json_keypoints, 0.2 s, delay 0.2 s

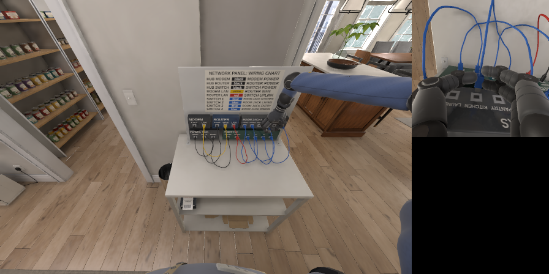R 880 -448 194, 9 3 -100, -9 100 3, 7, tips 0 -17 159, 15 11 160, -15 14 160. Base. Head 0 42. Camera 141 -9 811, 74 0 -67, 0 -100 -1
{"arm": {"points": [869.3, -452.6, 313.8, 881.0, -461.9, 194.0, 878.5, -435.0, 194.7], "thumb": [0.0, -17.3, 158.7], "index": [15.2, 10.6, 159.6], "middle": [-15.2, 13.9, 160.2]}, "base": [0.0, 0.0, 0.000], "head": [0.000, 0.734]}

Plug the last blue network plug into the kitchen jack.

{"arm": {"points": [892.9, -450.2, 313.5, 903.1, -456.7, 193.7, 901.0, -436.8, 194.1], "thumb": [0.0, -3.6, 150.6], "index": [15.2, 1.5, 154.7], "middle": [-15.2, 2.3, 154.4]}, "head": [0.002, 0.733]}
